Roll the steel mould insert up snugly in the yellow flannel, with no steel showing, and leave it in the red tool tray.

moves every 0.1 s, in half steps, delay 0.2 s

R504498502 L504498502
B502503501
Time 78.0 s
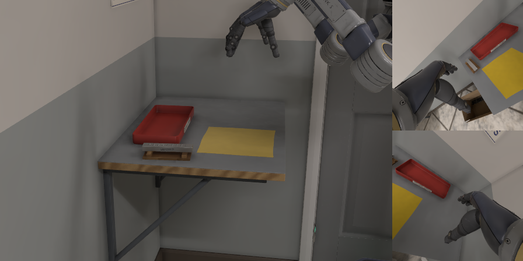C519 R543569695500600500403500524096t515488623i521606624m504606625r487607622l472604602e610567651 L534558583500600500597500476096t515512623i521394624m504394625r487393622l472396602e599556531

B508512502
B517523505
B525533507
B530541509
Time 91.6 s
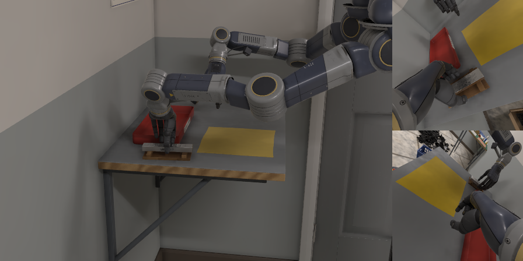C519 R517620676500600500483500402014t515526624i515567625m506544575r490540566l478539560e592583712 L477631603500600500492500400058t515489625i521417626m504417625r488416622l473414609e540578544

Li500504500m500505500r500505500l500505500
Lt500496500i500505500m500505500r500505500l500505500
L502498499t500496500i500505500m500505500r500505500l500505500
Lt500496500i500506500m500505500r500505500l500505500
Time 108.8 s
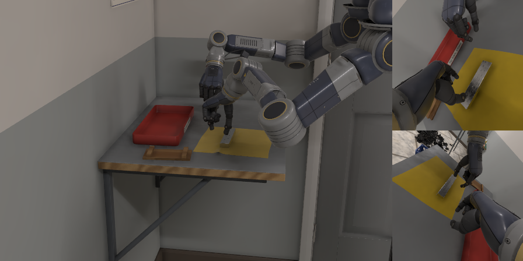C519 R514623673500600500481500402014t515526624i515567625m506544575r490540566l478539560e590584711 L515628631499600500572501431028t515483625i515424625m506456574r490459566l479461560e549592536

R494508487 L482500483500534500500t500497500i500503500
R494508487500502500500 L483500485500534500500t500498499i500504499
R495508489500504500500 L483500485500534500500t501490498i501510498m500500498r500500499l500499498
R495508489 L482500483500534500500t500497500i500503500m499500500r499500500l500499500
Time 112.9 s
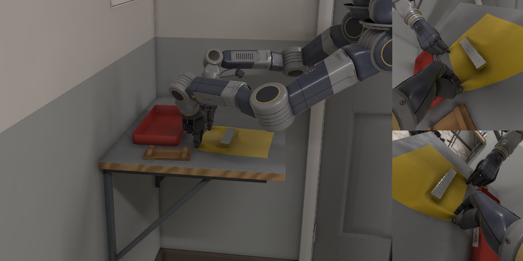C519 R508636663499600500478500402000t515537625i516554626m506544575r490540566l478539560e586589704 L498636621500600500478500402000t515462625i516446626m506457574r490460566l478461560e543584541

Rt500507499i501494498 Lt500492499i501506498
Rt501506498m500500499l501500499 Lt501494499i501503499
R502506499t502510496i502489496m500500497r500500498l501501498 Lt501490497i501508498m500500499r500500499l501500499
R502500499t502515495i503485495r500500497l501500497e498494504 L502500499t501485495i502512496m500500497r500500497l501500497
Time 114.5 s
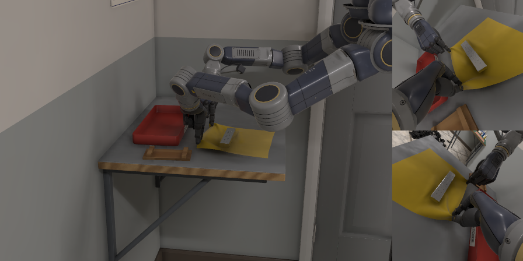C519 R509633663500600500478500402000t515539626i521550626m506544564r491541558l479540552e586588705 L499633621500600500478500402000t514461626i516448626m506456564r491459557l479460552e542583540

Rr500501499l500501499 Lr499499499l500499499
Rr500501499 Lr500498499
hold
Rr500501499
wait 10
R519486497503500508500 L520484494502500511500
R538474492505500518500 L540470488504500521500
R552470488505500526500 L556466483505500526500e528514432
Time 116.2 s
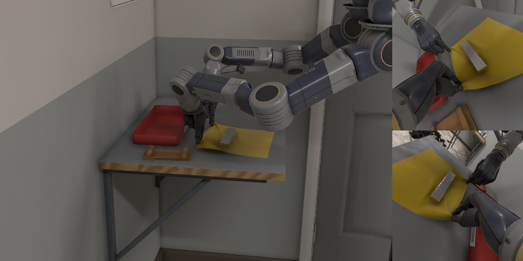C519 R509633663500600500478500402000t515539626i521550626m506545563r490543556l478541551e586588705 L499633621500600500478500402000t514461626i516448626m506455563r490457556l478458551e542583540

R558474486506500527500 L563472483506500527500e531514434
R559482488507500526500 L564484485507500529500e538522440
R559494488506500525500e577532505 L564496485507500526500e545530447
R556508488505500526500e582538495 L560512485507500526500e550536456
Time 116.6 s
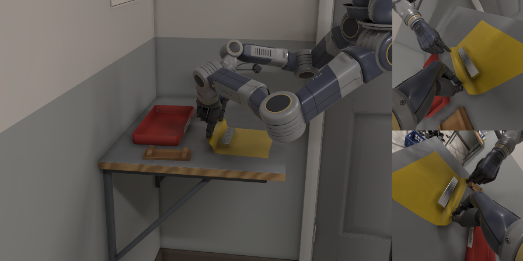C519 R518627661483598504478500402000t515539626i521550626m506545563r490543556l478541551e600593710 L509626618482598504478499402000t514461626i516448626m506455563r490457556l478458551e548586526

R553518487506500527500 L555524486506500527500
R546526490506500525500 L544532491504500524500
R535530492505500523500 L531536492504502521500
R521532496504500517500 L517536496504502514500
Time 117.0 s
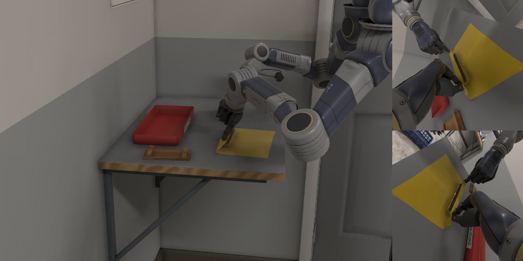C519 R528628659466594508478500403000t515539626i521550626m506545563r490543556l478541551e619602708 L519628616464593508478500402000t514461626i516448626m506455563r490457556l478458551e559594515

R511526498503500508500 L506530498503500508500
R504514500502498503500 L502518499
hold
R500502500
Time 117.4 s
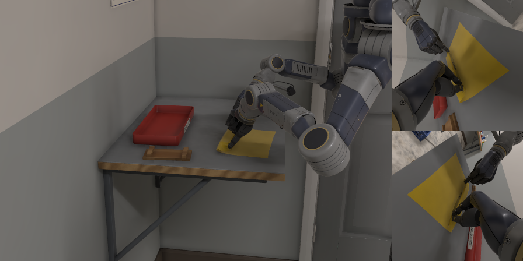C519 R534634657451587511477500403000t515540625i521550626m506545563r490543556l478541551e631609702 L524635615451586512478501403000t515461626i516447626m506455563r490457556l478458551e568601513

hold
hold
R502500503 L500500496
R503498508t501509497i498492497m500499502r500499502l500499501 L499498491t501491496i501508497m500500502r500501502l500501501
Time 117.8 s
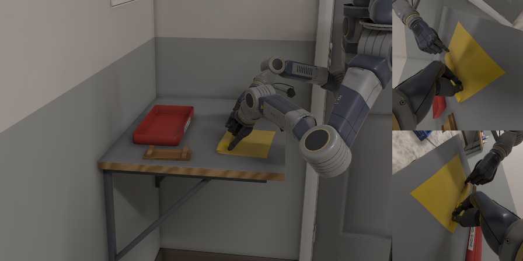C519 R534635657451586511478500402000t515540625i521550626m506545563r490543556l478541551e632610701 L525636615451586511478500403000t514461626i516448626m506455563r490457556l478458551e569601513

R505486511500502496500t500496499i496505500m500500506r500498506l501499503 L500486488498500497500t501503499i500495500m500501507r500501504l501502506
R510472508498502489500t500488499i495515500m500499510r500497507l501498507 L504474488496500491500t500512499i498484501m500501507r500504507l501502505
R523468499496500483500t501487499i496518500m500499509r500499507l500499505 L519466485496500483500t501514499i499487499m500500506r500502508l501501507
R537470488494500475500t501488499i497518499m500500505r500500505l500499503 L535464484496500476500t500511500i499487499m500500506
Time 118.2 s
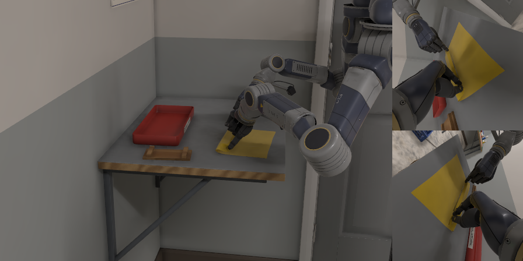C519 R535634658452587511478500402000t514539625i519552626m506544565r490541558l478541552e631609702 L525635613452587511478500403000t514461625i516447626m506456565r490458558l478459552e568600512

R549478483492500469500t500495500i499507499m500500502l500500502 L547470481493500471500t500505500i499495499m500500502
R556486483493500467500r500500502 L556480483493500467500t500501500m500500502l500500501
R560498483493500467500i500497500l500500502 L557494485492500465500m500500501r500500501
R561506484493500464500 L558506486492500465500e494492499
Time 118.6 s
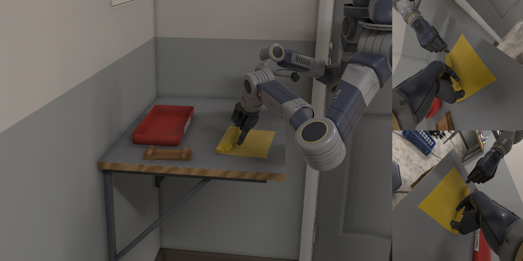C519 R542628657468594507478500403016t515526624i515570626m506544574r490540565l478539557e628605707 L531628610467594508478500403015t515474624i515433626m506456573r490460565l479461559e565596511

R558510486493500467500i500499500 L556510488493500467500
R550510489494500473500 L547510488493500471500
R529506493496500483500 L529506493496500483500
R511500498
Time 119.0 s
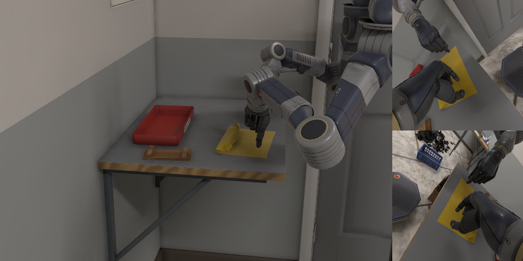C519 R557629653495600501478500403015t515526625i515567625m506544574r490540566l478539559e628604708 L546629606495600501478500402015t515474624i515433626m506456574r490460566l479461559e565595510

hold
hold
R502500499
hold
hold
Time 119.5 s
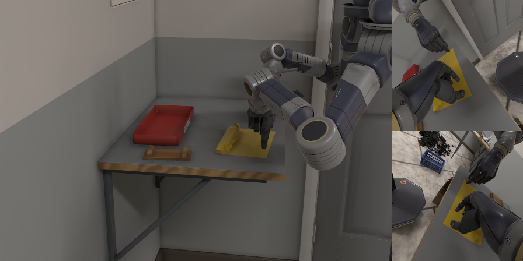C519 R560630652500600500478500403015t515526625i515567625m506544574r490540566l478539559e628604708 L548630606500600500478500402015t515474624i515433626m506456574r490460566l479461559e565595510

hold
L500500500
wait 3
R502518496e504502500 L501518497
R501536494 L497536495
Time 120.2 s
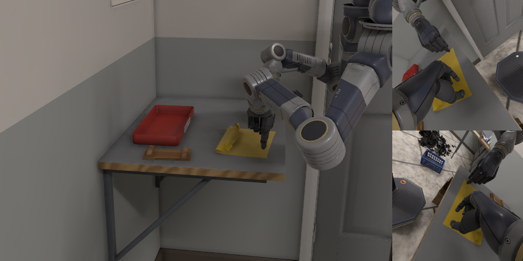C519 R560630652500600500478500403015t515526625i515567625m506544574r490540566l478539559e628604707 L548630606500600500478500402015t515474624i515433626m506456574r490460566l479461559e565595510

R502534496 L498536497
R502524499 L501524497500500500500
R502514499 L502512499
R503506501
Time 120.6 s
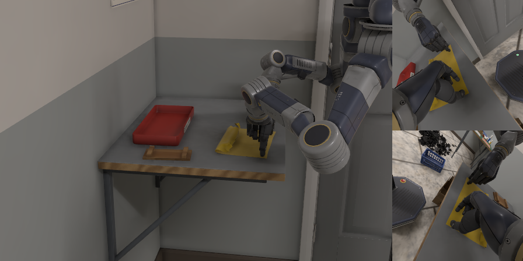C519 R560636652500600500478500403015t515526625i515567625m506544574r490540566l478539559e630606706 L547636605500600500478500402015t515474624i515433626m506456574r490460566l479461559e567598510

L502508499i500500499
Rt501501500
Rt501505500i500497500 Lt500496500i501505500
R502506499i500496500 L503506501i500503500
R501506497 L502506503i500504500
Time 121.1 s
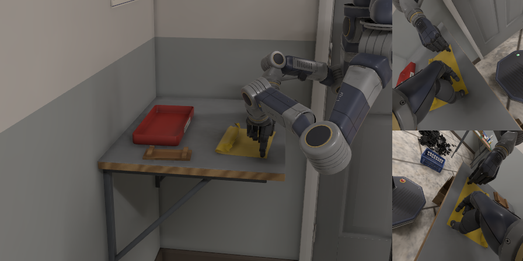C519 R560636652500600500477500403015t514526624i515567625m506544574r490540566l478539559e630606706 L547636605500600501478501402015t515474624i515433625m506456574r490460566l479461559e568598510

R500506496t500506500i500495500 L502508503t500496500i500505500
R500506496i501495500 L502508503t500495500
R500506496t500506500i501495500 L503508505i501505500
R500506496t500507500i501494500 L503508505t500495500i501506500
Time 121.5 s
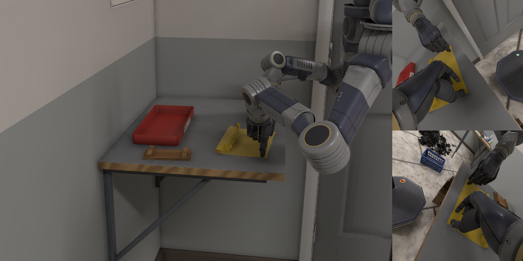C519 R560636651500600500478500403010t515529625i515564625m506544574r490540566l478539559e630606706 L547636606500600500478500402012t515473625i515436625m506456574r490460566l479461559e567598511

R500506496t500507499i500494500 L503508505t500494500
R500508493t500509499i500494500 L503508505i500506500
R500508493t501509499i501494500 L503508505t500491499i500506500
R498506494i501495499 L503510505t501489499i501506500
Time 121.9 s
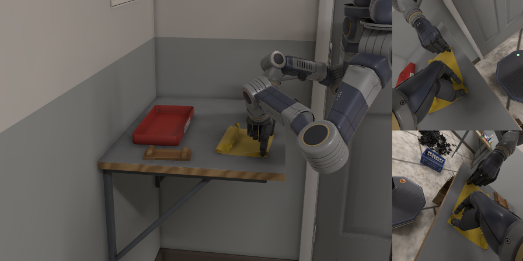C519 R560636650500600501477501403004t514532626i516558626m506544574r490540566l478539559e629606706 L548636607499600500478500402007t515471625i516441626m506456574r490460566l479461559e566598512

R500506496t501507499i501495499 L503510505i501506499
Rt500508499i500495499 L503508505t501490499i501507498
Lt501488498
Rt501509499 Lt500489498
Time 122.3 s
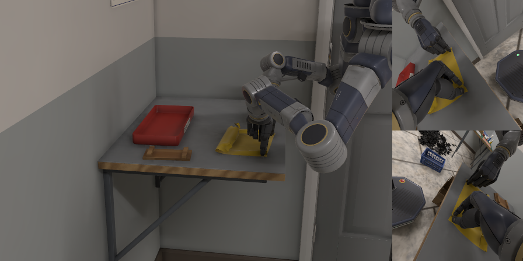C519 R559636649500600501478501403000t515537625i517552625m506544574r490540566l478539559e628606705 L548636608499600500478499402001t514468626i517448626m506456574r490460566l479461559e566598512

R501508497t501506498i501497499 Lt500489498
R501506497t501511496i501492497m500500499r500500499
R499500498t501515495i502488496m500500497r500500497l501500497 L501502502t501491497i500502499
R498492501t502517494i502486495 L500494500t501487496i501508498m500500498r500500498l500500499
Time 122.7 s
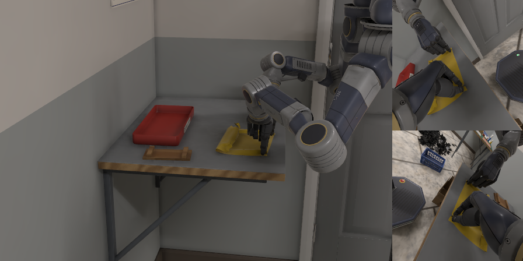C519 R559636649500600501478501403000t514538626i516552626m506544574r490540566l478539559e628606705 L548636608499600500478499402000t514464626i517450625m506456574r490460566l479461559e566598512

R498482504m500500497r500500497 L499484498t502483494i502512495m500500497r500500497l500500497
R500476504m500500497r500500497l501501498 L498476497i502513495m500500497l501500497
R502484503m500500497r500500497l501501498 L501484497m500500497r500500497
R503494501m500500497r500500497l500501498 L503494498m500500497r500500497l501499498
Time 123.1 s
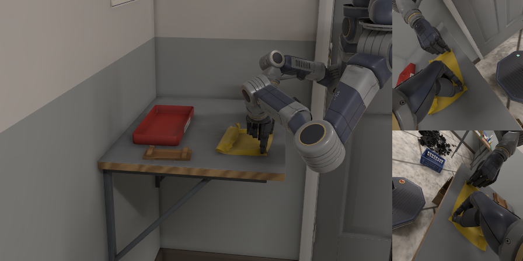C519 R559635649500600500478500403000t514539626i517551626m506544571r490540563l479539557e627606706 L547635608500600500478500402000t514462626i517448626m506456573r490460565l479461559e565598512

Rm500500497r500500497l500500498 Lm500500497l500500498
Rm500500497l500500498 Lm500500497r500500497l500500498
Rm500500497r500501497l500501498 Lm500500497l500500498
Rm500500497l500501498 Lm500500497r500499497l500499498
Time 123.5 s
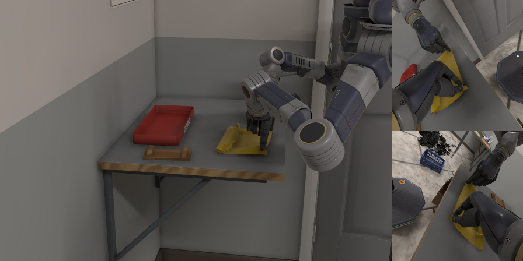C519 R559633650500600500478500403000t514539626i517551625m506544568r490540560l479540554e627605707 L547633608500600500478500402000t514462626i517449625m506456569r490460562l479460556e565597512

Rm500501498 Lm500500497l500499498
R503502501m500501498r499501499l500501499 Lm500500497r500499498l500499498
Lm500499498r500499498
Rr499501499 Ll500499499
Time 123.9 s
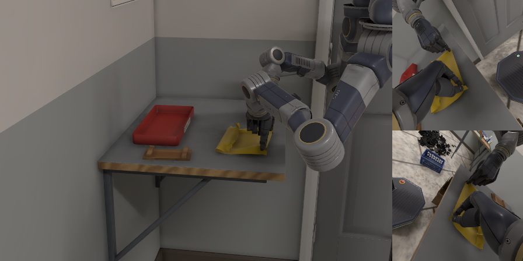C519 R559633650500600500478500403000t514539626i517551625m506544564r491541557l479541551e627605707 L547633608500600500478500402000t514462626i517449625m506456565r490459558l479459553e565597512

Rr500502499 Lm500499499r499499499
Lr499499499
R494488502 L493490500499500498500
R482468505498500497500 L482472502498500497500r500499499
R469454508498500494500 L470458505498500494500e463470512
